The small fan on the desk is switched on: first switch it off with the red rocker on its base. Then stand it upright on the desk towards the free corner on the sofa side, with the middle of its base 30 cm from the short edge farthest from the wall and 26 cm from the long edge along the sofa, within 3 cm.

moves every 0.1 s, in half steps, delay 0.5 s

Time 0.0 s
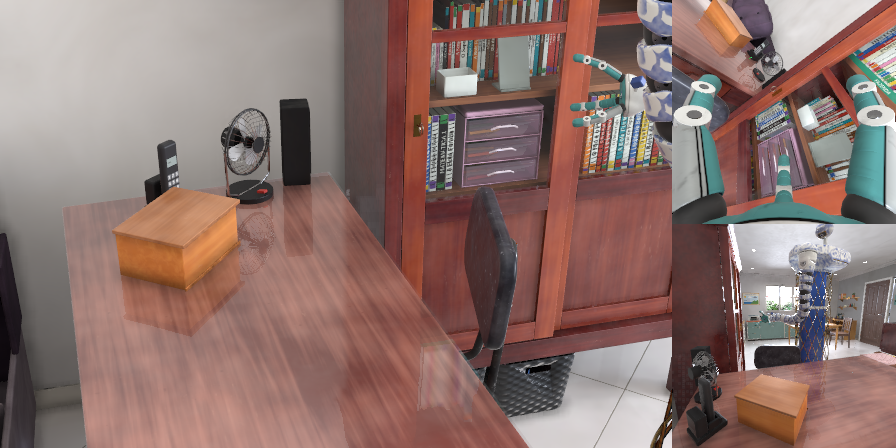C527 R628671730402507519515461591142t500418647i571541647m429541647e680676654

R499498498
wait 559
Rt500503501i499499501m501499501
Rt500527509i493497504m506496504
Rt500560509i473487509m526485509
Rt500585496i453477509m545474509
Rt500587474i453477505m545473505
Rt500556475i469485501m530482501
hold
Rt500506495i494497499m506497499
Rt500497502i494495494m506497494
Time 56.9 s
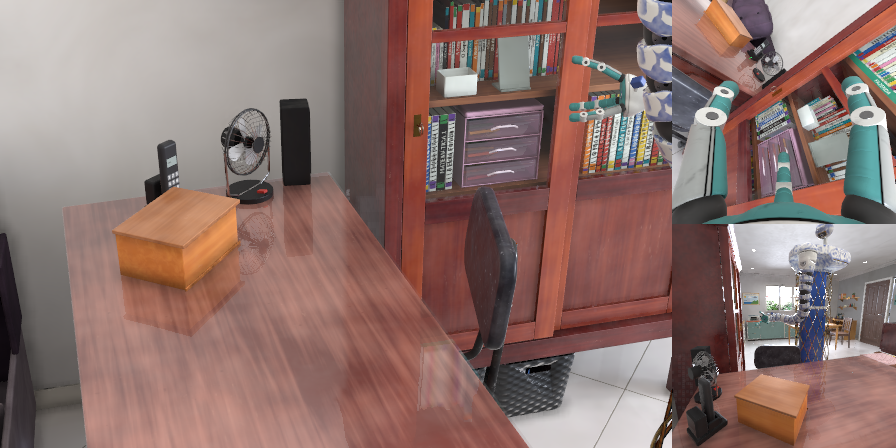C527 R628671730402507519515461591116t500446656i562537651m437536651e680676654

Rt500484510i494493480m507496480
Rt500476512i497494462m505498462
Rt500473512i505500462m497502462
Rt500481508i506503474m494505475
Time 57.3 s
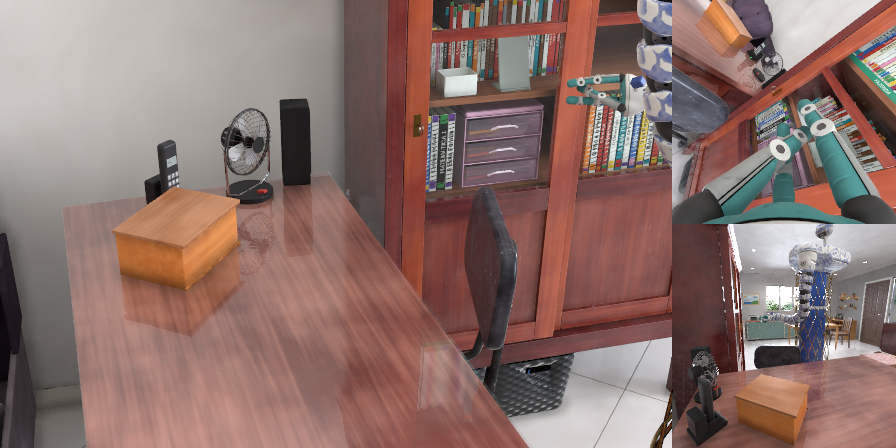C527 R628671731402507519515461591036t500531633i519516657m479511657e680676654

Rt500486507i501503483
Rt500495502i503502495m497503494
Ri502501497
Ri501501499
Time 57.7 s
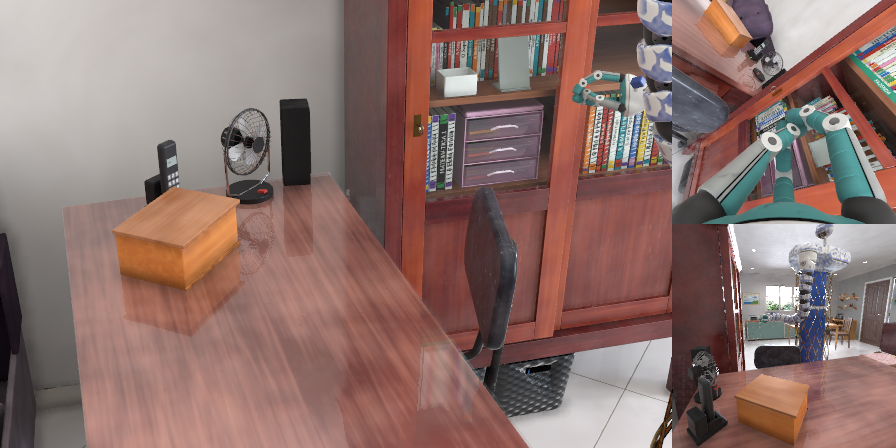C527 R628671730402507519515461591013t500522638i508507643m490505643e680676654

hold
Rm500500499
hold
hold
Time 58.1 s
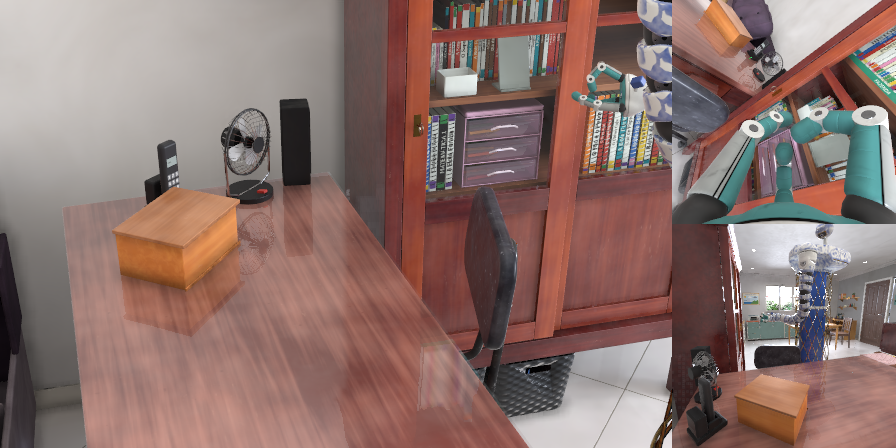C527 R628671731402507519515461591009t500503646i515508610m485509611e680676654

R480498492504500495500
R458496489507500492500
R431494485511498487500
R408492481515498485500
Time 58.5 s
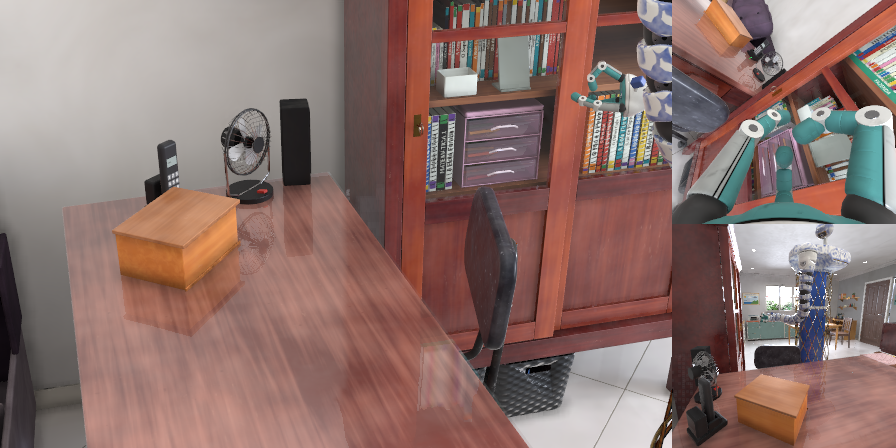C527 R628671730402507519515461591009t500500647i516509609m483510609e680676654

R388490476517498482500
R370488474522498477500
R361486472523498474500
R355486471524498473500
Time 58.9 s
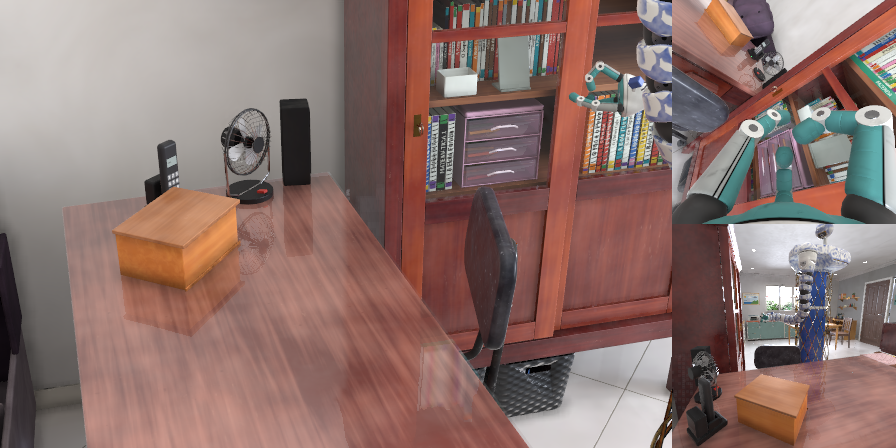C527 R627671730402508519514460590009t500500647i516509609m483510608e679676654

R353486472523498474500
R352486470523498474500
R358486471522498477500
R363486473522498477500e445480500
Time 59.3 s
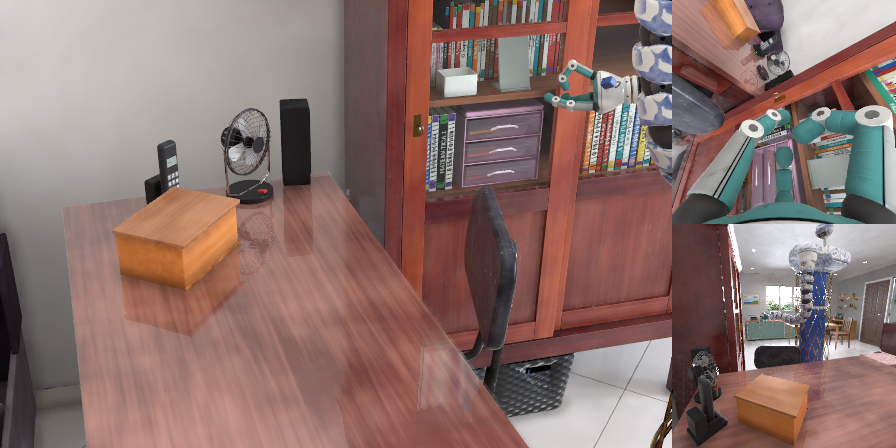C527 R610670728403516519509451587009t500500647i516509609m483510608e670676650

R371486478520498478500e450480508
R373490479519498476500e457478521
R378490483517500477500e465476532
R381490484518498479500
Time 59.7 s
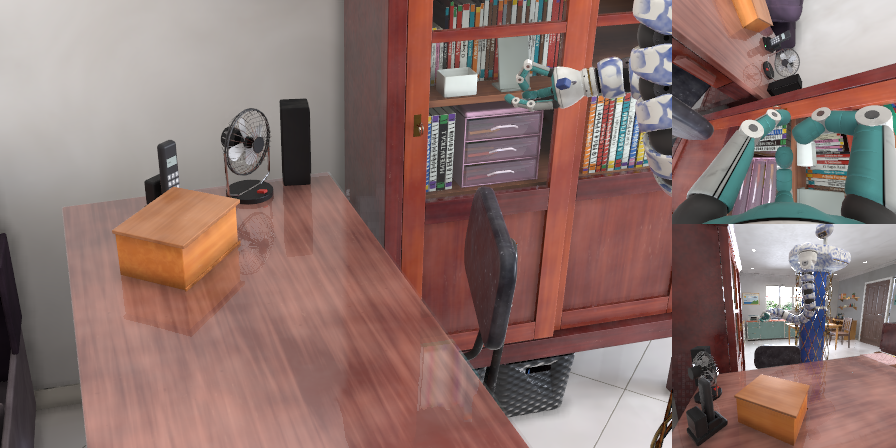C527 R591669724406526520501442581009t500500647i516509609m483510608e661673647

R383488490516498480500
R385490493515498481500
R385490498514498479500
R386490502515498481500
